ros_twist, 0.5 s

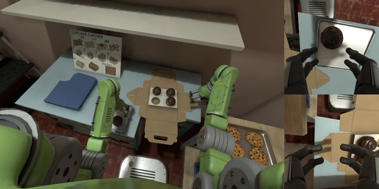R 520 -283 93, 0 14 -99, -3 99 14, 40, tips 18 -28 130, 18 28 131, -18 28 130, -18 -28 130. L 384 196 73, -1 0 -100, 0 100 0, 74, tips 19 45 147, 18 -45 146, -18 -45 146, -18 45 146. Base. Head 8 57. Camera 103 9 746, 54 8 -84, 14 -99 0

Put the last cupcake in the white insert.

right_twist: {linear: {x: 0.000, y: 0.000, z: 0.000}, angular: {x: 0.00, y: 0.00, z: 0.00}}
right_gripper: {position: 0.040}
right_thumb: {thumb_x: 0.000, thumb_y: 0.000, thumb_z: 0.000}
right_index: {index_x: 0.000, index_y: 0.000, index_z: 0.000}
right_middle: {middle_x: 0.000, middle_y: 0.000, middle_z: 0.000}
right_ring: {ring_x: 0.000, ring_y: 0.000, ring_z: 0.000}
left_twist: {linear: {x: -0.070, y: -0.004, z: -0.051}, angular: {x: 0.00, y: -0.01, z: 0.00}}
left_gripper: {position: 0.074}
left_thumb: {thumb_x: 0.000, thumb_y: 0.000, thumb_z: 0.000}
left_index: {index_x: 0.000, index_y: 0.000, index_z: 0.000}
left_middle: {middle_x: 0.000, middle_y: 0.000, middle_z: 0.000}
left_ring: {ring_x: 0.000, ring_y: 0.000, ring_z: 0.000}
cmd_vel: {linear: {x: 0.000, y: 0.000}, angular: {z: 0.000}}
head: {pan: 0.00, tilt: 0.00}
